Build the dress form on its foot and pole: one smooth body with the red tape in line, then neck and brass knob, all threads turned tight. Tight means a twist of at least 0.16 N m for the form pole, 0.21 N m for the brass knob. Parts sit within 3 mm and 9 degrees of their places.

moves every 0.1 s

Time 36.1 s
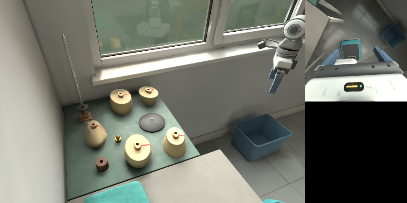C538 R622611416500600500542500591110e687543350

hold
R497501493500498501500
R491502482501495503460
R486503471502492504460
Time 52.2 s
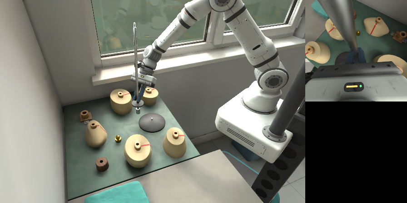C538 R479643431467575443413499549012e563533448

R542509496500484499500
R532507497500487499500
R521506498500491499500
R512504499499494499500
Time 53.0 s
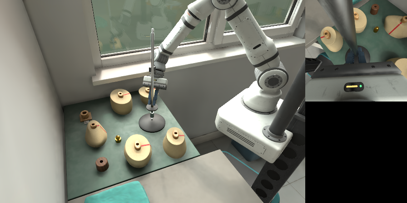C538 R497648429483575436403500526012e565532450

hold
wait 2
R500502500
R500504500
R500506500
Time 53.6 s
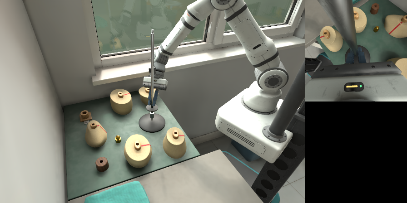C538 R497649429483575436403500526012e564532450

R500507500
R500507500
R501506500
R501504500
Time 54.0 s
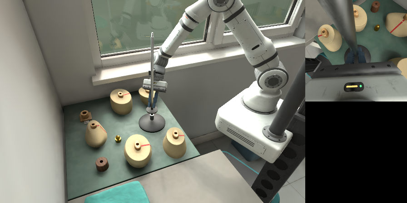C538 R497652428483575436403500526012e562534450

R500502500
R500501501500500500500
hold
hold
R500502500500500500516
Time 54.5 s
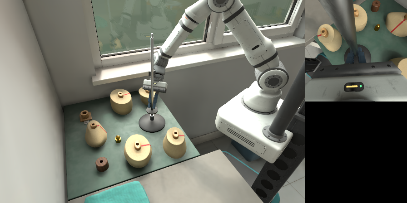C538 R497652428483575436403500526012e562534450

hold
hold
R500500500
R501499500
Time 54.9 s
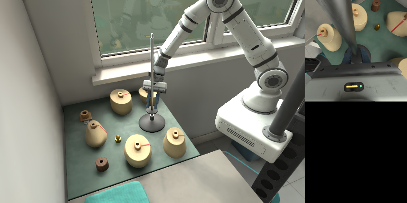C538 R497653428483575436403500526028e561535450

hold
R501496503
R502489509
R503481515501498500500
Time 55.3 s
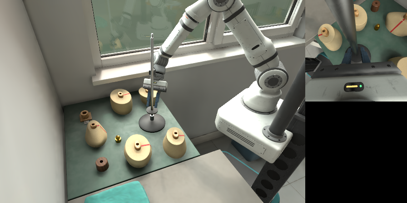C538 R498651430483575436403500526028e563533451

R504474518502496499500
R503467518503493499508
R501462518505490499500
R499457515506487499500
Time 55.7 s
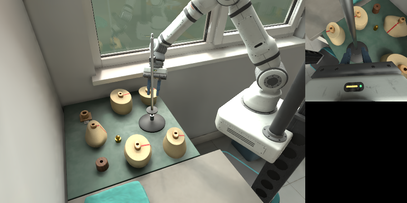C538 R499639437488578438402500518033e569528452

R497453511508485499500
R496450507509484500500
R495449504509483500500
R495449503508483500500
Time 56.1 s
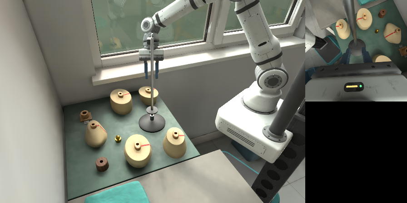C538 R497616442504586448400500493036e575524448

R494450501508483501500
R494450499509484502500
R495450498509484503500
R495451498509484503500
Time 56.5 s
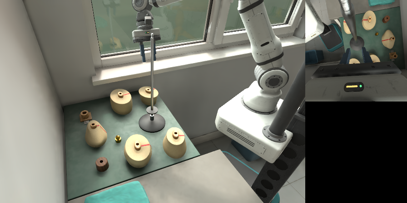C538 R495597442512591460404500472036e576522444

R494453497509484504500
R494454495509484505500
R496455494509484505500
R498458493509484505500
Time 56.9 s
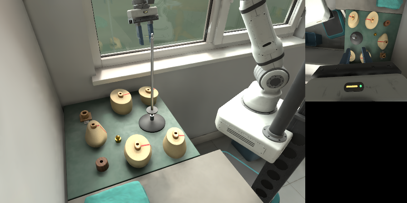C538 R492574440513597479415500447036e576522439

R500463491508484506500
R504470488508484507500
R508478487507484507500
R510487487506486506500
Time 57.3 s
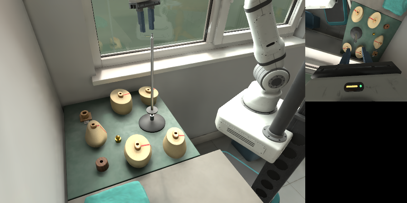C538 R494561436507600493430500428036e581519434

R510494489505488505500
R508499491504490505500
R506502494502493503500
R503502497501496501500
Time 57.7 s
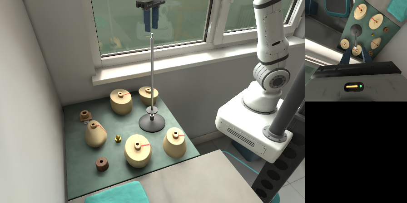C538 R497560432501600500442501419036e588516432

R501501499
hold
hold
hold
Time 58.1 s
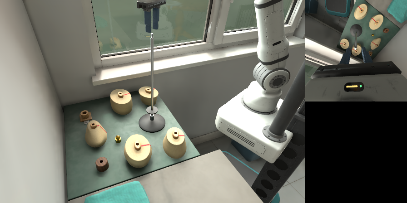C538 R498560431501600500443501418036e589515432

R500507501500501501500
R500514501500501501490
R500520501
R500524501
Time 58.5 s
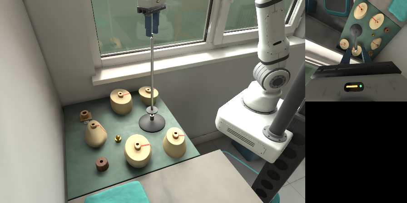C538 R497565432500600500442500418029e590515432

R500524501
R501522501
R501517500
R500511500
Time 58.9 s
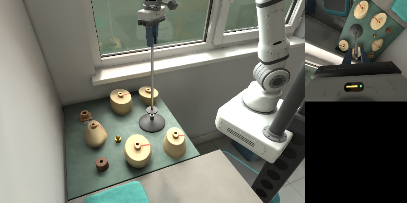C538 R498574432500600500442500418026e591515432

R500505500
R500502500
hold
R500500500500500500475
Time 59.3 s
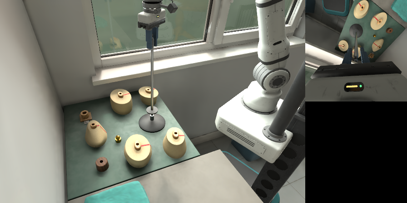C538 R498576432500600500442500418026e591515432

hold
hold
hold
hold
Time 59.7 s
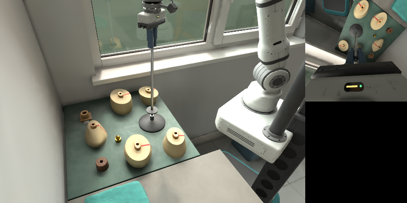C538 R498576432500600500442500418012e590515432

hold
R500499500500504500500
R500500500500523500500
R500500500500544500500
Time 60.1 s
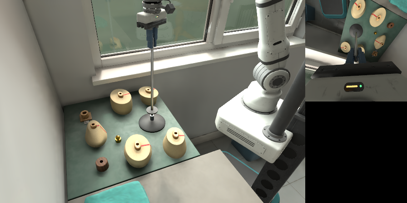C538 R498576432500600500425500434012e590515432

R500500500500554500500
R500500500500556500500
R500500499500556500500
R500500499500556500500
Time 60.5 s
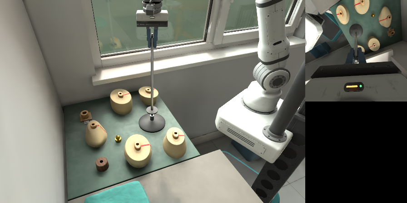C538 R498576432500600500401500510012e590515432

R500500500499556500500
R499500500499556501500
R499500499500556500500
R499500500500556500500
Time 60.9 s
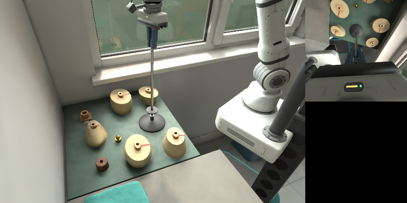C538 R498576432500600500432500574012e590515432

R499500500500556500500
R499500500500556501500
R499500500500556501500
R499500500500556501500
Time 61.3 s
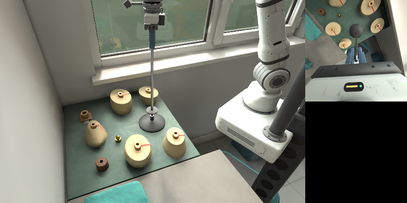C538 R498577432500600500519500598012e590515432

R499500500500556500500
R499500501500556500500
R499500501500556501500
R499500501500556501500
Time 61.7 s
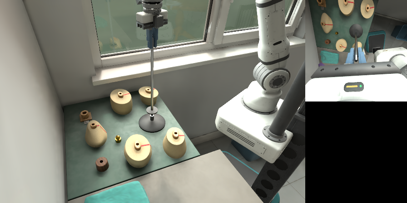C538 R498577432500600500579500561012e591515432

R499500501500556500500
R499500501500556500500
R500500501500556500500
R500500501500556500500
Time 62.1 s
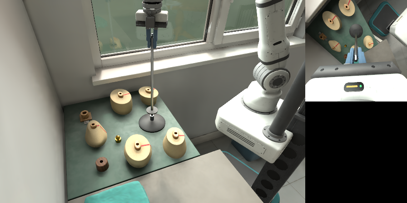C538 R498577432500600500596500472012e590515432

R500500501500556500500
R500500501500557500500
R500500501500557500500
R500500501500553500500
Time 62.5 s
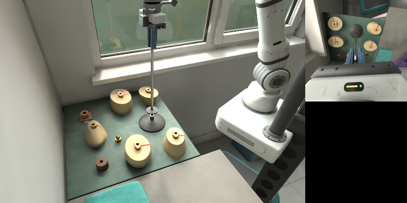C538 R498577432501600500544500410012e590515432

R500500501500537501500
R500500501500519501511
R500500501500507500500
R500500500500502500500
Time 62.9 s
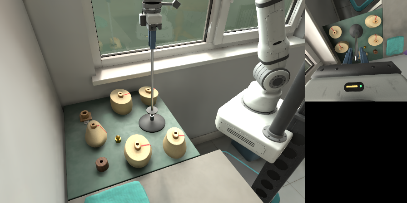C538 R498577432501600500519500402023e590515432

hold
R501500499500496501500
R500500500500477500500
R500499500500456500500
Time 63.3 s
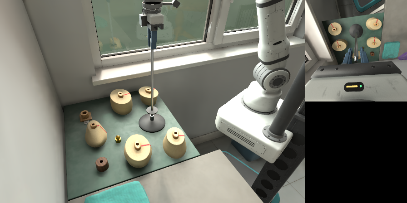C538 R498577432500600500541500409023e590515432

R500500500500446500500
R501500500500444500500
R500500500500444500500
R499500500500444500500
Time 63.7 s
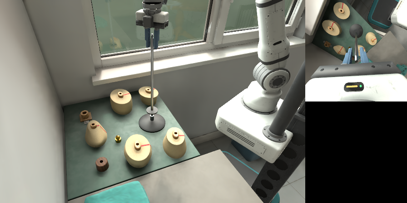C538 R498577432500600500595500468023e591515432

R500500500500444500500
R501499500500444500500
R500499500500444500500
R500500500500444500500
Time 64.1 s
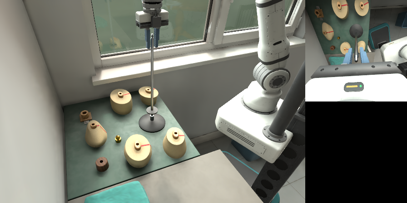C538 R498577432500600500587500549023e591515432

R500500500500444500500
R500500500500444500500
R500500500500444500500
R500500500500444500500
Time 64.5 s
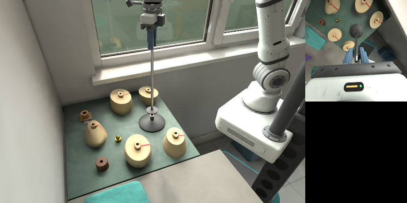C538 R497577432500600500523500597023e590515432

R500500500500444500500
R500500500500444500500
R500500500501444500500
R500499500501444500500
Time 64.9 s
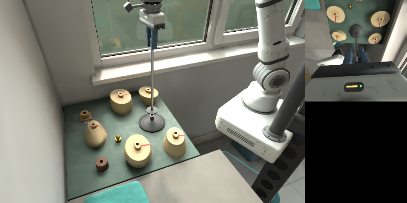C538 R497577432500600500444500583023e590515432

R501499500500444500500
R500500500500444500500
R500500501500444500500
R500500500500444500500
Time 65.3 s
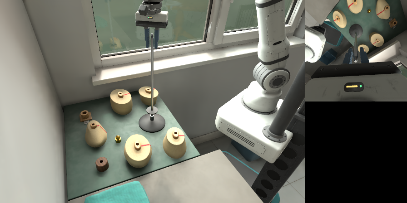C538 R497577432500600500401500514023e590515432

R500500500500444500500
R500500500500444500500
R500500500500444500500
R500500500500447500500
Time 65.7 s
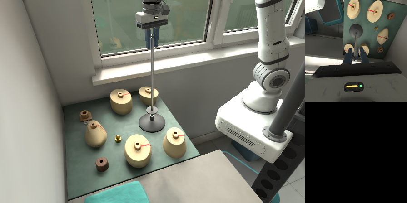C538 R497577432500600500417500445023e590515432

R501500500500458500500
R500500500500472500500
R500499500500486500500
hold
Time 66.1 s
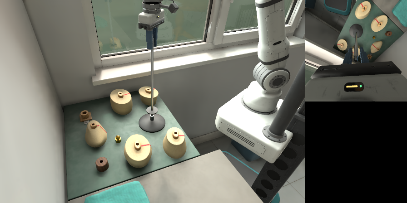C538 R497577432501600500450500414023e590515432

hold
R500500500500500501477
hold
R501500500500500500500
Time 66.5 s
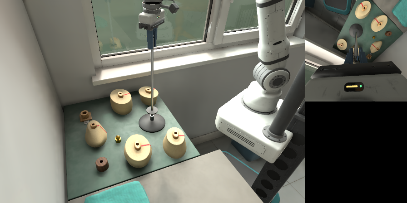C538 R498577432500600500450500413017e591515432

hold
R500500500
hold
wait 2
R500500500500523500500
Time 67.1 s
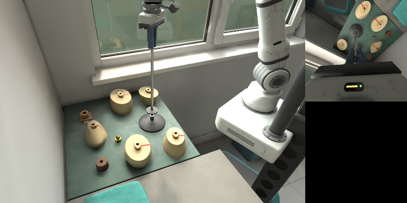C538 R498577432500600500447500415012e591515432

R500500500500546500500
R500500500499555500500
R500500500499556500500
R500500500499556500500
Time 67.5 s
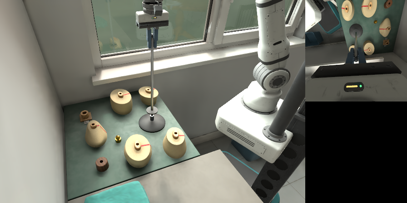C538 R498577432500600500402500480012e591515432

R500500500499556500500
R500500499499556500500
R499500499499556500500
R499500500500556500500
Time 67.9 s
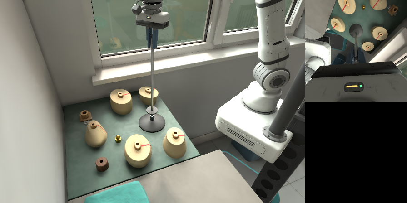C538 R498577432501600500419500559012e590515432

R499500500500556501500
R500500500500556501500
R499500500500556501500
R499500500500556501500
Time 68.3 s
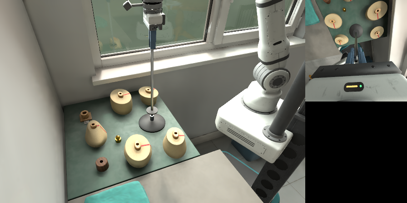C538 R498577432501600500489500599012e590515432

R499500500500556501500
R499500500500556501500
R499500501500556501500
R499500501500556501500
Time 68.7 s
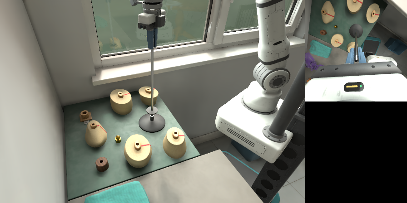C538 R498577432500600500566500575012e591515432

R499500501500556500500
R499500501500556500500
R499500501500556500500
R500500501500556500500
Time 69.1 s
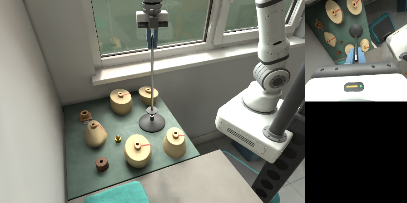C538 R498577432501600500600499502012e590515432

R500500501500557500500
R500500501500557500500
R500500501500556500500
R500500501500556500500
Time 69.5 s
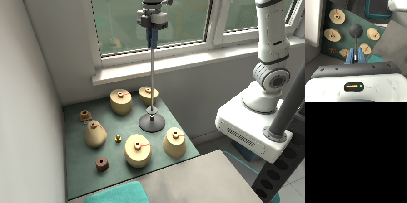C538 R498577432500600500569500427012e590515432

R500500501500554500500
R500500501500542500500
R500500501500528500511
R500500500500514500500
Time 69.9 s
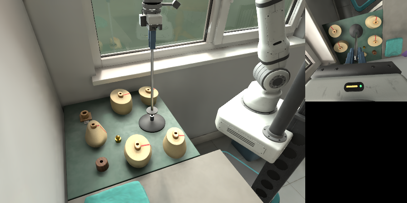C538 R498577432500600500523500403012e590515432

R500500500500505500500
hold
hold
hold
R500499500500496500500
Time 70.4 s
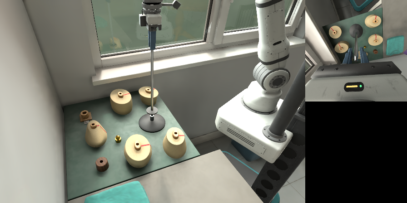C538 R497577432500600500519500402023e590515432

R500499500500477500500
R500500500500456500500
R501500500500446500500
R501500500500444500500
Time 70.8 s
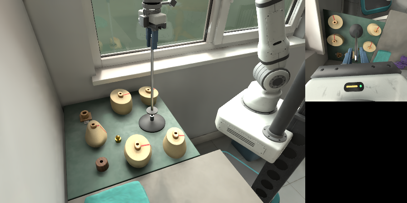C538 R498577432500600500566500425023e590515432

R500500500500444500500
R500500500500444500500
R500500500500444500500
R500499500500444500500
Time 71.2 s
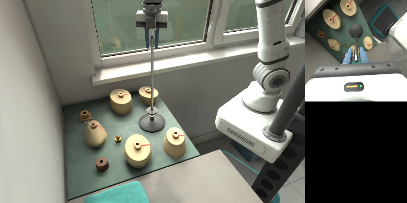C538 R498577432500600500600500499023e590515432

R500499500500444500500
R500500500500444500500
R500500500500444500500
R500500500500444500500
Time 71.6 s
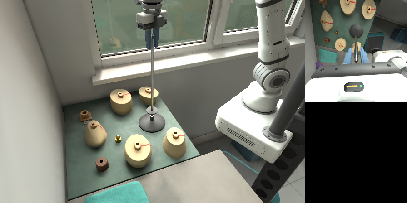C538 R498577432500600500568500573023e590515432

R500500500500444500500
R500500500500444500500
R500500500500444500500
R500500500500444500500
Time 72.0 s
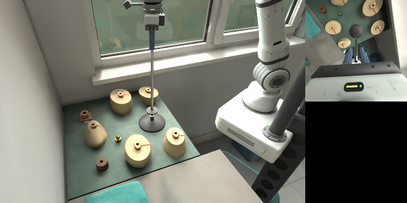C538 R498577432500600500492500600023e590515432

R500500500500444500500
R500499500500444500500
R500499500500444500500
R500500500501444500500
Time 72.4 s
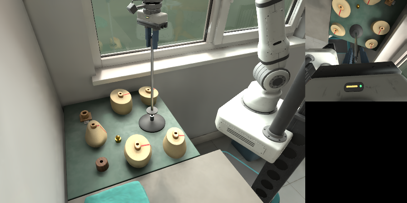C538 R497577432500600500421501561023e590515432

R501500500501444501500
R501500500500444500500
R500500500500445500500
R499500500500445500500
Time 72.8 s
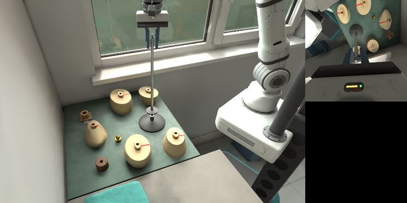C538 R498577432500600500400500493023e590515432

R500500500500444500500
R501499500500446500500
R500500500500458500500
R500500500500472500500
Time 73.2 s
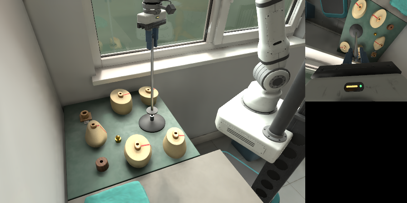C538 R498577432500600500439500421023e590515432

R500500500500485500500
hold
hold
R500500500500501500478
